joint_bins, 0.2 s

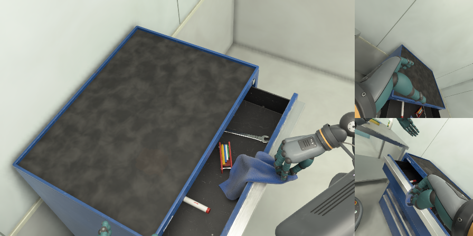R joints -34 20 67 131 101 -96 -47, 220 -296 871, 19 27 -94, 76 57 32, 0, tips 14 37 124, 22 51 126, 5 51 127, -12 47 122, -28 49 109. L joints 14 13 9 132 58 -72 73, 445 78 1040, 21 -97 -9, -97 -22 13, 96, tips 15 12 123, 21 -106 124, 4 -106 125, -13 -107 122, -28 -104 102. Torso joints 662. Camera 147 239 1845, 36 -47 -81, -86 -50 -9

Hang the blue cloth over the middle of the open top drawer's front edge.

121 113 129 125 125 125 109 0 128 128 128 128 128 128 128 128 128 128 128 128 128 128 128 128 128 128 128 128 128 128 255 128 128 128 128 128 128 128 128 128 128 128 128 128 128 128 128
